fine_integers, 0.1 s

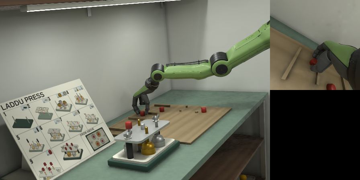R 621 -565 31, 0 0 -100, 53 -85 0, 32, tips 15 23 124, 24 70 125, 6 71 125, -10 40 66. Base. Camera 1189 1132 521, -30 -93 -21, -94 32 -10
62101,-56523,3081,-30186,-8701,-26,3197,1460,2332,12413,2402,6994,12504,623,7064,12519,-974,3990,6599,0,0,0

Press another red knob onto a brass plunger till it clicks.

62108,-56528,3086,-30194,-8693,-15,2410,1460,2732,12413,2402,6594,12504,623,6564,12519,-976,3986,6605,-2,0,1
